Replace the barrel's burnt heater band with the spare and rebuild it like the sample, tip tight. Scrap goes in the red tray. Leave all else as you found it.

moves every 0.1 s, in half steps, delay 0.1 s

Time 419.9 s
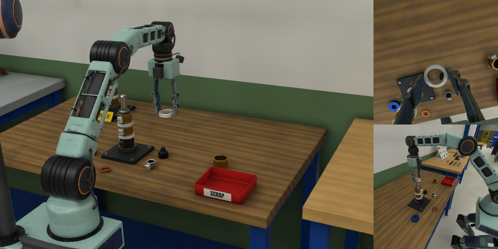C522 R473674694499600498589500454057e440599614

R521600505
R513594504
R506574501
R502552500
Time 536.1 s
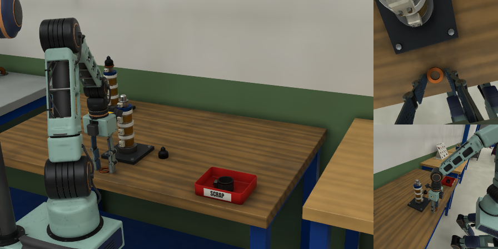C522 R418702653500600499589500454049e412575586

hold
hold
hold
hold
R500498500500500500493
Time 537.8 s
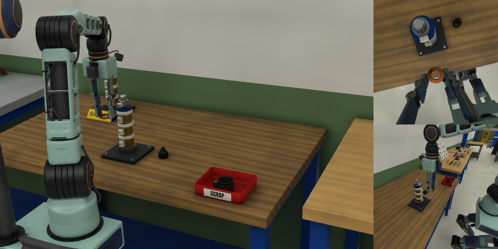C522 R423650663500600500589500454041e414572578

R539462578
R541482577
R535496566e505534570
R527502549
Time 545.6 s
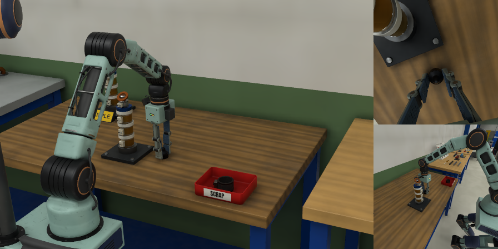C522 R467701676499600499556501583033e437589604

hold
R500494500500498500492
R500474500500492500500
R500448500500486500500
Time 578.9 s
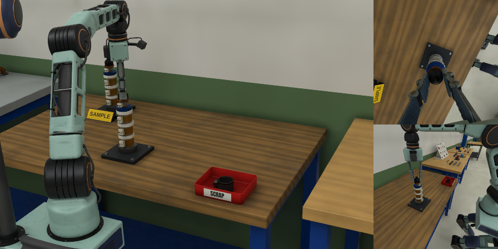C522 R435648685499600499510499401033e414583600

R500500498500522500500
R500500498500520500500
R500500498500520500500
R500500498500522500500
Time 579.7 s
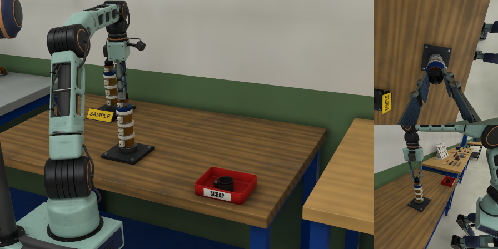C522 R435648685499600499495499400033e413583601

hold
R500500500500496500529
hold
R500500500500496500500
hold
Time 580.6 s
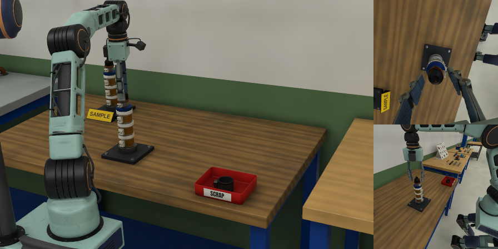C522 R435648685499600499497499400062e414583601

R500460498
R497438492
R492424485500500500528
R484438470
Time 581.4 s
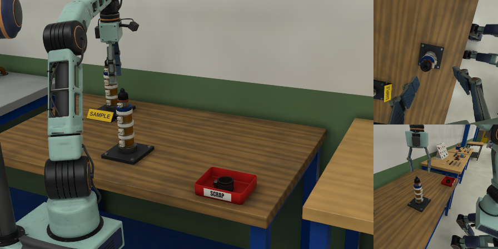C522 R430629676500600500497500400090e413578591

hold
hold
hold
hold
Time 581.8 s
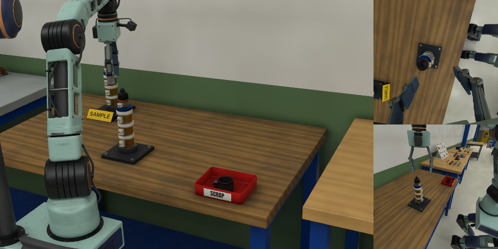C522 R429629675500600499497499400090e412578591

hold
hold
hold
hold
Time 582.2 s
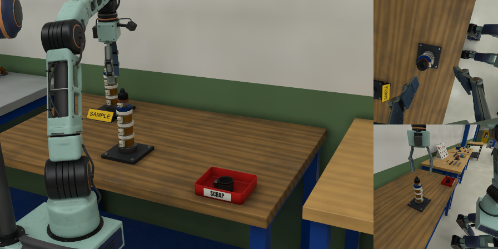C522 R429629675500600499497499400090e412578591

hold
hold
hold
hold
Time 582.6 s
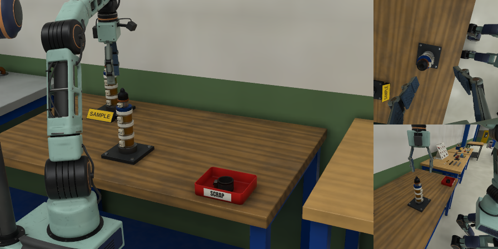C522 R429629675500600499497499400090e412578591

done
